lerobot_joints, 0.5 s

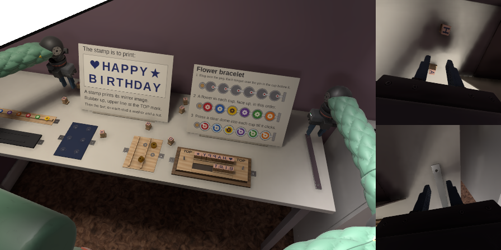R joints 98 64 -104 75 95 -84 3, 841 -665 867, 0 0 -100, 12 -99 0, 36. L joints 94 60 -97 91 -88 86 -151, 828 468 871, -1 -1 -100, -3 -100 1, 36. Torso joints 547. Camera 58 -281 1724, 62 13 -78, 24 -97 3
{"right_j1.pos": 98.1, "right_j2.pos": 64.5, "right_j3.pos": -103.7, "right_j4.pos": 75.0, "right_j5.pos": 95.0, "right_j6.pos": -84.1, "right_j7.pos": 2.9, "right_grip.pos": 33, "left_j1.pos": 94.3, "left_j2.pos": 60.0, "left_j3.pos": -97.0, "left_j4.pos": 90.9, "left_j5.pos": -87.6, "left_j6.pos": 86.3, "left_j7.pos": -151.1, "left_grip.pos": 33, "t1.pos": 546.5}

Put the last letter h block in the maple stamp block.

{"right_j1.pos": 98.1, "right_j2.pos": 64.6, "right_j3.pos": -103.7, "right_j4.pos": 75.3, "right_j5.pos": 95.0, "right_j6.pos": -84.0, "right_j7.pos": 3.0, "right_grip.pos": 33, "left_j1.pos": 93.3, "left_j2.pos": 53.7, "left_j3.pos": -96.3, "left_j4.pos": 80.9, "left_j5.pos": -87.7, "left_j6.pos": 86.0, "left_j7.pos": -154.7, "left_grip.pos": 33, "t1.pos": 548.2}
